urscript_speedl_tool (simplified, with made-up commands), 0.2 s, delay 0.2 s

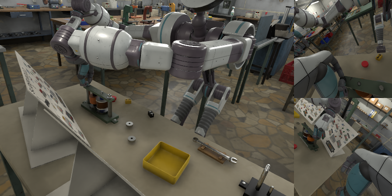R -396 310 1142, 0 100 0, -37 -1 -93, 51, tips 21 22 153, 30 93 155, 6 94 154. L -254 401 854, 1 100 -2, -7 -2 -100, 0, tips 24 -44 132, 27 -72 135, 9 -54 81. Base. Camera 514, 3 47 88, 100 -7 0

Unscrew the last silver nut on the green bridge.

right: speedl(in_tool([0.000, 0.000, 0.000, 0.00, 0.00, 0.00]), a=5)
right: rq_move(147)
right: set_thumb([0.000, 0.000, 0.000])
right: set_index([0.000, 0.000, 0.000])
right: set_middle([0.000, 0.000, 0.000])
left: speedl(in_tool([0.003, 0.006, 0.001, -0.01, 0.01, -1.60]), a=5)
left: rq_move(255)
left: set_thumb([0.005, -0.003, -0.004])
left: set_index([0.000, 0.000, 0.000])
left: set_middle([0.000, 0.000, 0.000])
set_base([0.000, 0.000, 0.00])
